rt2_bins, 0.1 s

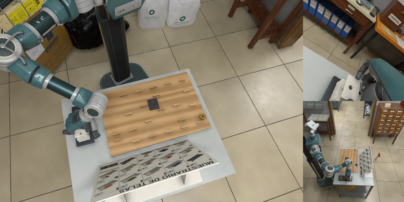R 433 -417 78, 1 -3 -100, -32 -95 2, 28, tips 17 18 107, 16 77 108, 6 45 63, -10 43 56, -22 42 51. Base. Camera 799 -317 946, -35 25 -90, 53 85 3

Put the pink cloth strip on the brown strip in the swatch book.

0 128 128 127 128 128 128 221 128 128 128 128 128 128 128 128 128 128 128 128 128 128 128 128 128 128
